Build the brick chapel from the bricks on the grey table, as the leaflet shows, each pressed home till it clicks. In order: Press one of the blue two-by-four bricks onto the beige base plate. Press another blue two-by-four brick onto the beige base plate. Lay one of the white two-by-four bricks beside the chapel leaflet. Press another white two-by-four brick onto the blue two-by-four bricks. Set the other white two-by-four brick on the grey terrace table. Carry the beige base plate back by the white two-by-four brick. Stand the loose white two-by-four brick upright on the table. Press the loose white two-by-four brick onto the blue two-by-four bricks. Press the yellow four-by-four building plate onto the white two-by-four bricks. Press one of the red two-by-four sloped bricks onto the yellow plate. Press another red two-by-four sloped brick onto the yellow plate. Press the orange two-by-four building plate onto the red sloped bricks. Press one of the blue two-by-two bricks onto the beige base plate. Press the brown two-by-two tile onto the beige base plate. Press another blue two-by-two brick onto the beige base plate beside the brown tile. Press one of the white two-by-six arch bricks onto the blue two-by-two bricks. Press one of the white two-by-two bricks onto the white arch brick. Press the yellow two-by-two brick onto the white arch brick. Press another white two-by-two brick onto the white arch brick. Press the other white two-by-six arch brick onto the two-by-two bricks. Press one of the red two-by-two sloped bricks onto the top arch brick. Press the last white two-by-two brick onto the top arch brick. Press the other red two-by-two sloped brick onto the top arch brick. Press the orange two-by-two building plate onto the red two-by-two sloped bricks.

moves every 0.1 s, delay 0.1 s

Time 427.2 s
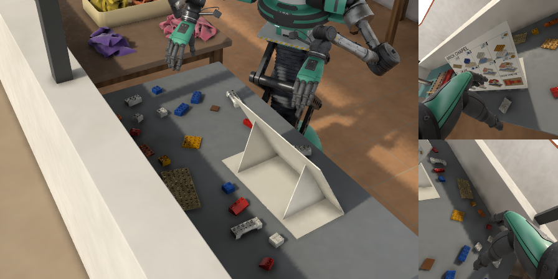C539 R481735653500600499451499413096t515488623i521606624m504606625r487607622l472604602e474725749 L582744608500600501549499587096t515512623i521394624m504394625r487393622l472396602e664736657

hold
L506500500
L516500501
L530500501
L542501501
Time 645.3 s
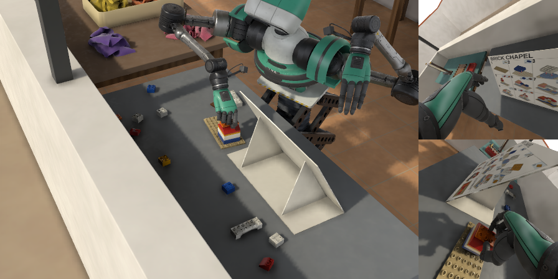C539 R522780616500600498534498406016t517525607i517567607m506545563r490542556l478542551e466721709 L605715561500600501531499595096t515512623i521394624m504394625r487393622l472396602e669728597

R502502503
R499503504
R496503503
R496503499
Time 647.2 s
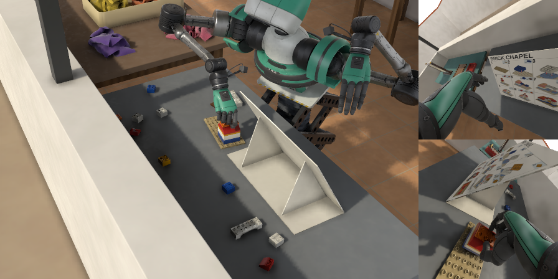C539 R522780616500600498534499406016t517525607i517567607m506545563r490542556l478542551e466721709 L605715561500600501531499595096t515512623i521394624m504394625r487393622l472396602e669728597

R499502498
R501502497
R503502498
R503502501
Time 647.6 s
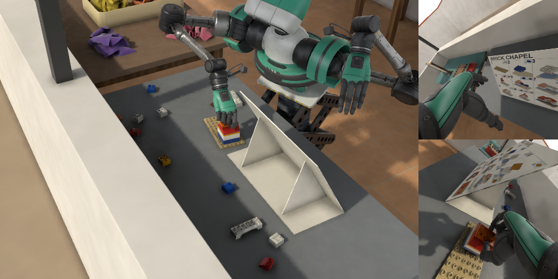C539 R521780615500600498534499406016t517525607i517567607m506545563r490542556l478542551e466721709 L605715561500600501531499595096t515512623i521394624m504394625r487393622l472396602e669727597

R501502503
R499502503
R497503502
R498503500
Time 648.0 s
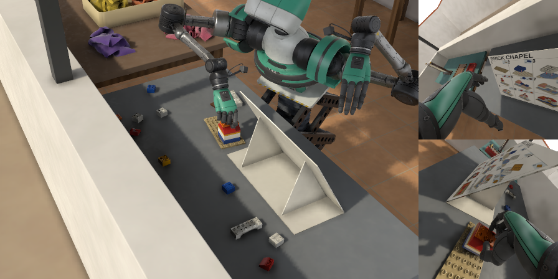C539 R522780616500600498534499406016t517525607i517567607m506545563r490542556l478542551e466721709 L605715561500600501531499595096t515512623i521394624m504394625r487393622l472396602e669728597

R500503499
R501503499
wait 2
R501502500t500509497i502490496r500501500
R501501500t500503499i501497499r500501500
Rt500499500i500501500r500499500
R500500500t500498500r500499500
R500497500t499497500i499502500
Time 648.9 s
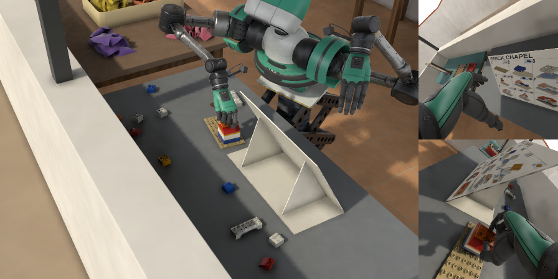C539 R522780616500600498534499406016t517525607i518568607m506545563r490543556l478542551e466721709 L605715561501600501531499595096t515512623i521394624m504394625r487393622l472396602e669728597

R500494500t500503499i500498499m500499511r500498510l501497509
R499492500501500500500t501508498i501494498m500499509r500499508l501497507
R498492501502500500500t502513496i502489496m500499504r500500504l501499504e502492500
R499495500t500500501i500500501m500500504r500500503l500500503
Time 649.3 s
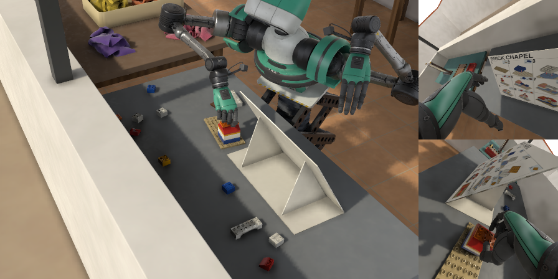C539 R522778616500600499534499406014t517526606i517567607m506544571r490540563l479539557e466720709 L605715561500600501531499595096t515512623i521394624m504394625r487393622l472396602e669728597

Rt500500501i500499502
hold
Rt500502501i500497501
Rt500501500i500499500
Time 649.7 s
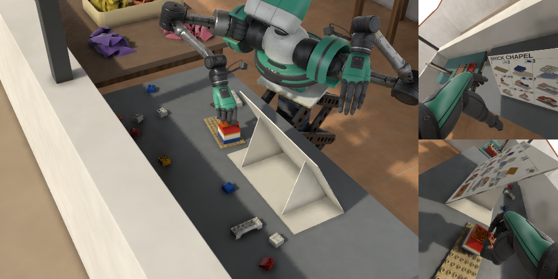C539 R521777616500600500534500406008t518530606i518563608m506543574r490540566l479539559e467719709 L605715561500600501531499595096t515512623i521394624m504394625r487393622l472396602e669727597

Rt500504498i500496498m500500498r500500499l500500499
Rt500501500i500499500m499500500r499500500l501500500
Rt500502499i500497499m500500499
Rt501505498i501494498m500500498r500501498l500500498
Rt500498501i500502501m500500501r500500501l500500501
